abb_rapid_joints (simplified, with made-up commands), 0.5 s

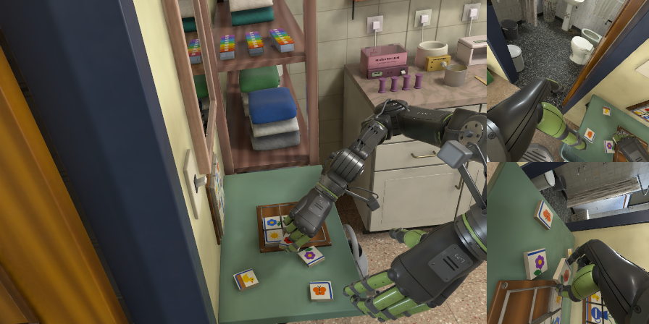R joints 28 74 -37 131 45 -48 -10, 453 -267 52, 52 -26 -81, 53 85 6, 27, tips 15 18 125, 14 75 125, 7 45 63, -10 41 57, -21 41 51. L joints 108 39 -71 135 76 -93 155, 389 38 285, 29 -69 -66, -77 -58 27, 96, tips 15 12 123, 21 -106 124, 4 -106 125, -13 -107 122, -28 -104 102. Torso joints 395. Base. Camera 574 415 738, -3 -84 -54, -99 12 -12
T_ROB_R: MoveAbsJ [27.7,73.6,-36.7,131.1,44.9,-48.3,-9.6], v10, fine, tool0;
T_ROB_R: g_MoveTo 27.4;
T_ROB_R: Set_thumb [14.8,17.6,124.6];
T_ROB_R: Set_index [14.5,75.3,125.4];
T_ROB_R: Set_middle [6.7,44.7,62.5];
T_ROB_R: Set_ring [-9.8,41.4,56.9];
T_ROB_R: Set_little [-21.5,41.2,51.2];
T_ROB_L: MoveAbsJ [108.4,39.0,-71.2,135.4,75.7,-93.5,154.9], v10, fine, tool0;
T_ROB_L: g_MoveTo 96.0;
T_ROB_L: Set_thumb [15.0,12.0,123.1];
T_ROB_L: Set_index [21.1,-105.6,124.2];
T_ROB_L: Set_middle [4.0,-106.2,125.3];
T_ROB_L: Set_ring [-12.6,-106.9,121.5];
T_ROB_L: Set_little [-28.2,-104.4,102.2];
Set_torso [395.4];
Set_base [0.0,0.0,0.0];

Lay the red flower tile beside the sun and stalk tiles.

T_ROB_R: MoveAbsJ [26.1,87.0,-40.2,120.0,102.5,-27.0,-71.7], v150, fine, tool0;
T_ROB_R: g_MoveTo 12.3;
T_ROB_R: Set_thumb [15.6,28.7,123.2];
T_ROB_R: Set_index [15.7,64.0,123.6];
T_ROB_R: Set_middle [6.7,44.6,62.4];
T_ROB_R: Set_ring [-10.7,42.8,55.4];
T_ROB_R: Set_little [-21.4,41.9,50.5];
T_ROB_L: MoveAbsJ [108.4,39.0,-71.2,135.3,75.6,-93.5,154.8], v10, fine, tool0;
